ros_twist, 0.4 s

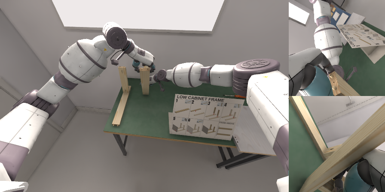R 854 16 930, 57 9 -81, 0 99 11, 0, tips 25 48 132, 28 66 135, 9 55 81. L 662 20 1203, 46 -1 -89, 2 100 0, 34, tips 22 -22 153, 22 -95 155, 8 -56 78. Base. Head 2 46. Camera 124 3 1539, 70 3 -72, 4 -100 0

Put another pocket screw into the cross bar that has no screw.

right_twist: {linear: {x: -0.003, y: -0.001, z: 0.000}, angular: {x: 0.00, y: 0.04, z: 0.00}}
right_gripper: {position: 0.000}
right_thumb: {thumb_x: 0.000, thumb_y: 0.000, thumb_z: 0.000}
right_index: {index_x: 0.000, index_y: 0.000, index_z: 0.000}
right_middle: {middle_x: 0.000, middle_y: 0.000, middle_z: 0.000}
left_twist: {linear: {x: 0.000, y: 0.000, z: 0.000}, angular: {x: 0.00, y: 0.00, z: 0.00}}
left_gripper: {position: 0.019}
left_thumb: {thumb_x: 0.000, thumb_y: 0.000, thumb_z: 0.000}
left_index: {index_x: 0.000, index_y: 0.000, index_z: 0.000}
left_middle: {middle_x: 0.000, middle_y: 0.000, middle_z: 0.000}
cmd_vel: {linear: {x: 0.000, y: 0.000}, angular: {z: 0.000}}
head: {pan: 0.00, tilt: 0.00}
